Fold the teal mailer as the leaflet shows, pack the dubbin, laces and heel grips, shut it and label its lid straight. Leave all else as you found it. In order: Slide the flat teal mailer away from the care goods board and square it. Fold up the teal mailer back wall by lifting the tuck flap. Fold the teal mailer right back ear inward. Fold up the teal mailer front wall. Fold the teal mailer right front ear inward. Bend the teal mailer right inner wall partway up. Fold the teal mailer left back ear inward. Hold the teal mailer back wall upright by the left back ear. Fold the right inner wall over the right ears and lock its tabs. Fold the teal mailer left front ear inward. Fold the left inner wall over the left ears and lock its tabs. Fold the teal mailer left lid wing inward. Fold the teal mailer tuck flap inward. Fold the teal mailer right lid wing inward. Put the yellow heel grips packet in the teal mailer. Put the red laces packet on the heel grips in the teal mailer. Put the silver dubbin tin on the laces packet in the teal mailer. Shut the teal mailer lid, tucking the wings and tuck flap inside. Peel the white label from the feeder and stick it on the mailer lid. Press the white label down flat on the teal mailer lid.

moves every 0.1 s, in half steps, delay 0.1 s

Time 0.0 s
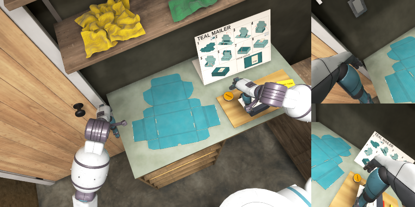C564 R563760371500600500462500592119t521486652i530630654m506630655e675759331 L408752344500600500538500407119t522514652i530370654m506370654e386762230

hold
R500496500 L500496500
R500486500e497492501 L500486500e505500507
R500474500e496482498 L501474498e508494511
R501464498e497472496 L501462498e511484510
R501456498e497464496 L501454498e511472510
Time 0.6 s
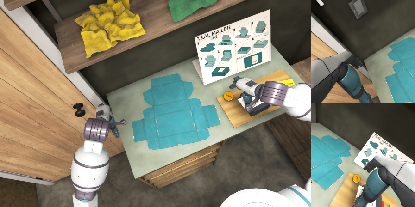C564 R563756371499600500462499592119t521486652i530630654m506630655e675755331 L408748344500600500538500407119t522514652i530370654m506370654e387761232

R501446498e496456500 L500446500e510464512
R500444500502500501500e493456501 L500444500e509464514
R500450500e495462502 L500452500500500500500e508468511
R499460502e496466498 L500462500e506472505
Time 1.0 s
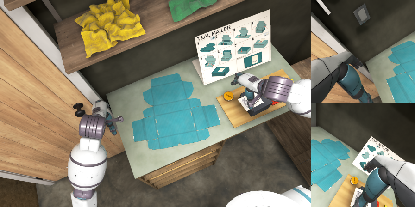C564 R563746371499600501462499592119t521486652i530630654m506630655e674747331 L408738343500600500538500407119t522514652i530370654m506370654e389753234

R500462500e496464498 L500462500e507470504
R500462500e499460497 L500460500e507466504
R500460500e499460497 L500458500e507466504
R500458500e496460498 L500458500e507464504
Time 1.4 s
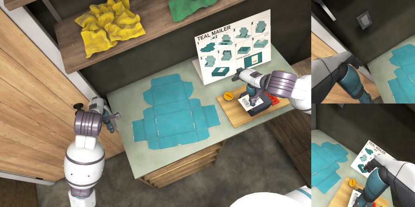C564 R563738371499600501462499592119t521486652i530630654m506630655e673739331 L408730343500600500538500407119t522514652i530370654m506370654e390747235

R500454500e496456498 L500452500502500501500e507460504
R500456500e499456497 L500456500e506460501
R500456500e499456497 L500456500e507462504
R500458500e500458496 L500458500e507462504
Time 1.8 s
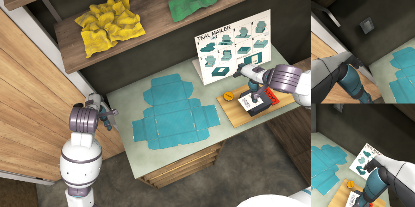C564 R563729371499600501462499592119t521486652i530630654m506630655e673731330 L408720343500600501538501407119t522514652i530370654m506370654e392739236

R500456500e500456496 L500456500e508460502
R500456500e501452494 L500456500e506458501
R500456500e501454494 L500456500e508458502
R501458498e502454492 L501460498e509460500
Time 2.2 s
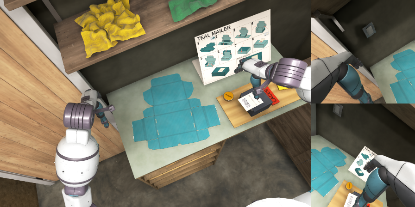C564 R563719371499600501462499592119t521486652i530630654m506630655e673721329 L408711344500600501538501407119t522514652i530370654m506370654e393731236

R500456500e502452492 L500458500e510458498
R500456500e503450490 L500458500e512458499
R500466500e504452488 L499466502e513462497
R499478502e506458485 L499478502e512470495
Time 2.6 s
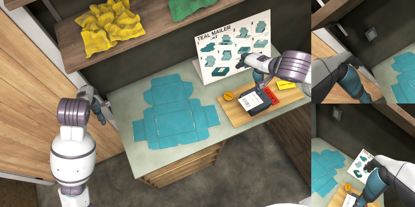C564 R563710371499600501462499592119t521486652i530630654m506630655e673711327 L408702344500600501538501407119t522514652i530370654m506370654e395723236

R499492502498500499500e503476490 L499492502498500499500e510486498
R499502502 L499504502e507500504
hold
hold
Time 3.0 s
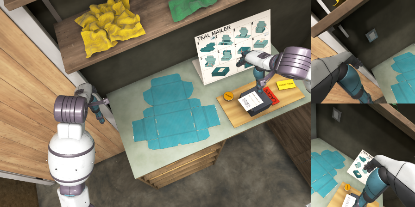C564 R563710371500600500462500592119t521486652i530630654m506630655e674709326 L408702344501600500538500407119t522514652i530370654m506370654e397722235

hold
hold
B497501498
B487505491
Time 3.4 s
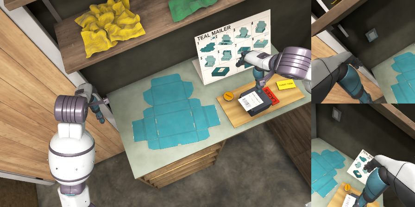C564 R563710371500600500462500592119t521486652i530630654m506630655e674709325 L408701344501600500538500407119t522514652i530370654m506370654e397722235

B473510481
B461514473
L505488482 B458515471
R505490487 B465512477
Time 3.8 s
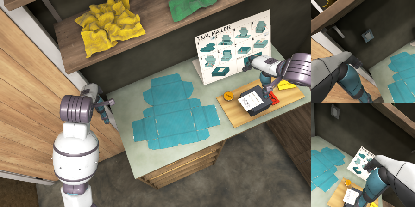C564 R575709356500600500468500595119t521486652i530630654m506630655e683709304 L419701339501600500532500405119t522514652i530370654m506370654e400721232

L500500500 B481507487
hold
hold
hold
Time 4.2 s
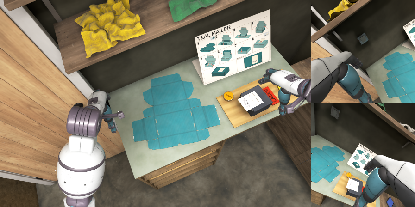C564 R579710351499600500470499595119t521486652i530630654m506630655e685709295 L422702337501600500530500404119t522514652i530370654m506370654e401722230

hold
hold
hold
hold
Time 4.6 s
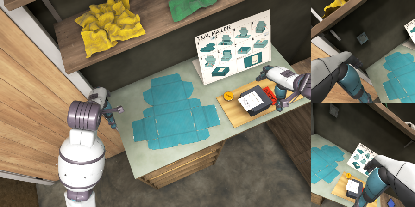C564 R579709350499600501470499595119t521486652i530630654m506630655e685709296 L422701337501600500530500404119t522514652i530370654m506370654e401721230

hold
hold
hold
R500498496
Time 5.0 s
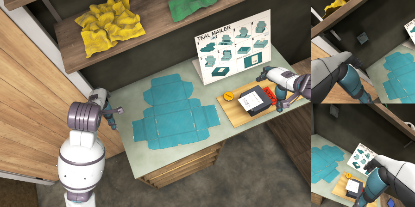C564 R579710352500600500470500595119t521486652i530630654m506630655e685709296 L422702338501600500530500404119t522514652i530370654m506370654e401722230

R497500496 L500498496
R492506498498500504500 L500502500
R485510499496498507500
R479514498495498509500e500504500
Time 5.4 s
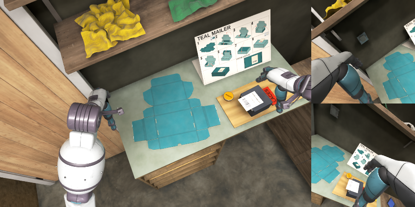C564 R578710351498600500470500595119t521486652i530630654m506630655e685710296 L422702337501600500530500404119t522514652i530370654m506370654e401722230

R471516496494496512500e497502501
R465518493490496515500e497506501
R458520490488496519500e498508499
R452526489487498520500e497510501
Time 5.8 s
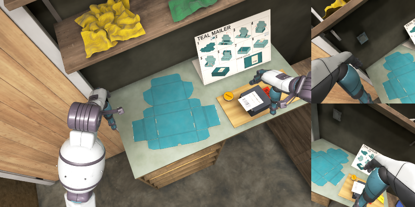C564 R571713349489599494467502594119t521486652i530630654m506630655e684711296 L422701337501600500530500404119t522514652i530370654m506370654e401722230

R445528485485498524500e496514500
R439528482482498527500e495516502
R434524480479498532500e496514500
R431524476475500535500e496518500
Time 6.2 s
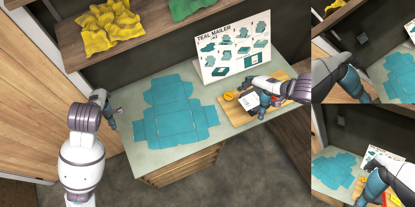C564 R557719345471594481465508593119t521486652i530630654m506630655e683713297 L422702337501600500530500404119t522514652i530370654m506370654e401722230

R429520472473502535500e496518500
R427516471469504538500e496520498
R425512470466506541500e496520498
R425506470462508543500e497522496
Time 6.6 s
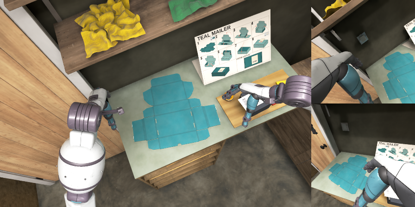C564 R543722339451580466463517591119t521486652i530630654m506630655e682717297 L422702337501600500530500404119t522514652i530370654m506370654e401722230

R427500471458510546500e495524497
R428492474453512548500e495526497
R433488477448516548500e495528497
R438478484446518549500e495526497
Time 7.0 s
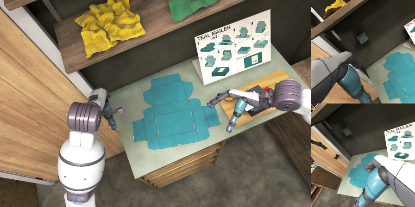C564 R525719333425543449462535586119t521486652i530630654m506630655e680722297 L422702337501600500530500404119t522514652i530370654m506370654e401722230

R444476491441520548500e493526496
R451474499436520550500e494528495
R461476511432522548500e492530494
R470480523430524549500e492530494
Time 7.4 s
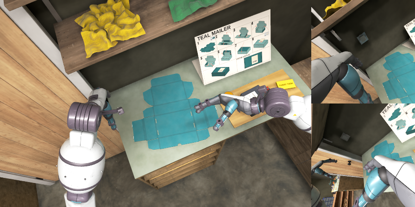C564 R514712332412493453457556571119t521486652i530630654m506630655e678727296 L422702337501600500530500404119t522514652i530370654m506370654e401722230

R478484534428524548500e492530494
R489490544423526548500e492530494
R499498554421526549500e492530494
R508502558418526550500e491528495
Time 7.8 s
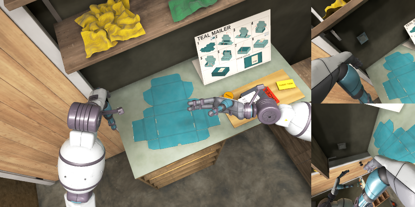C564 R512708341416451479447569549119t521486652i530630654m506630655e676734295 L422702337501600500530500404119t522514652i530370654m506370654e401722230

R515508562418526550500e490526497
R523506559416524554500e490522497
R530506556417522556500e490518497
R533500544420516560500e489516499
